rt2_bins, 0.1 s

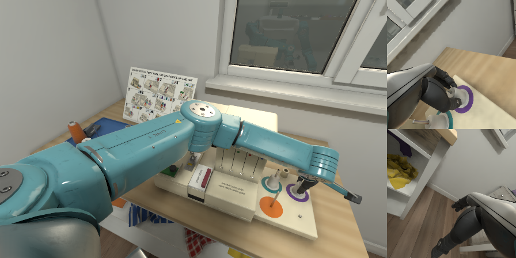R 341 -361 678, 0 0 -100, 100 0 0, 96, tips 15 -12 123, 21 106 124, 4 106 125. L 621 13 867, 1 -2 -100, -100 -9 -1, 23, tips 15 -28 124, 24 -65 125, 6 -66 125. Base. Head 43 37. Camera 146 59 1341, 59 54 -60, 68 -74 0

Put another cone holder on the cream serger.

0 128 128 128 128 128 128 0 128 128 128 128 128 128 128 128 128 128 128 128 128 128 128 189 127 135 130 128 124 129 128 124 129 128 128 128 128 128
